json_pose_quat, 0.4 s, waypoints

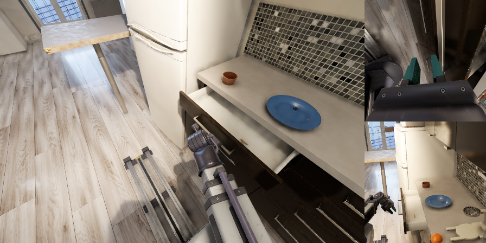R 294 409 806, 54 0 -84, 84 0 54, 27. Base. Camera -1 233 1366, 37 53 -76, 82 -57 0
{"arm": {"position": [0.294, 0.409, 0.806], "rotation": [0.200, 0.679, 0.677, 0.201], "gripper": 0.027}, "base": [0.000, 0.000, 0.000]}

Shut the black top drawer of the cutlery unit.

{"arm": {"position": [0.294, 0.409, 0.801], "rotation": [0.202, 0.678, 0.677, 0.203]}}
